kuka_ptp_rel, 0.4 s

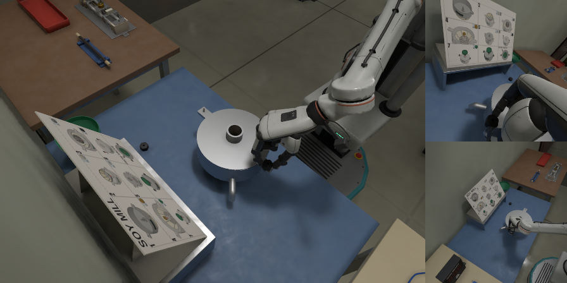R joints -18 3 108 -57 62 76, 631 78 185, 15 11 -98, 63 -78 1, 12, tips 21 43 176, 22 88 178, 9 64 89, -15 60 80, -31 59 72. Torso joints 344. Base. Camera 1032 284 888, -37 -42 -83, -78 62 4

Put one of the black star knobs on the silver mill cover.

PTP_REL {A1 0.34, A2 -2.84, A3 2.81, A4 0.53, A5 -0.80, A6 -0.80}
GRIP(0.0)
SET_thumb({thumb_x -0.5, thumb_y -2.4, thumb_z 1.0})
SET_index({index_x -0.5, index_y 3.0, index_z 1.5})
